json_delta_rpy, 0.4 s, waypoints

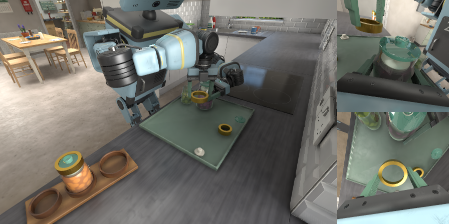R 460 -114 1053, 0 1 -100, 78 62 0, 74. L 420 1 986, -44 -86 -26, -89 45 0, 83. Base. Camera 742 -659 1381, -53 63 -57, 78 63 -2

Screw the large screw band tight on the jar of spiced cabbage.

{"right": {"position": {"x": -30.8, "y": 5.8, "z": 63.9}, "rotation": {"roll": -0.2, "pitch": 0.3, "yaw": 17.0}, "grip": 0.58}, "left": {"position": {"x": -0.1, "y": -0.1, "z": 0.0}, "rotation": {"roll": -0.1, "pitch": 0.0, "yaw": 0.0}, "grip": 0.66}}
